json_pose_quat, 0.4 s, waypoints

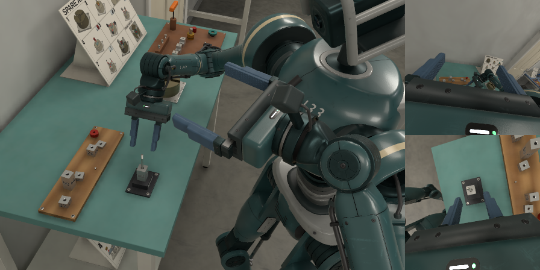R 387 -210 126, 23 40 -88, 87 -50 0, 46. L 348 111 522, 57 -82 -7, -79 -57 23, 110. Base. Camera 512 521 852, -27 -68 -68, -95 29 9
{"right": {"position": [0.387, -0.210, 0.126], "rotation": [0.121, -0.841, -0.485, -0.208], "gripper": 0.046}, "left": {"position": [0.348, 0.111, 0.522], "rotation": [0.385, 0.683, -0.261, 0.564], "gripper": 0.110}, "base": [0.000, 0.000, 0.000]}

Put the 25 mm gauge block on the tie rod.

{"right": {"position": [0.447, -0.271, 0.131], "rotation": [0.119, -0.841, -0.486, -0.205], "gripper": 0.067}}
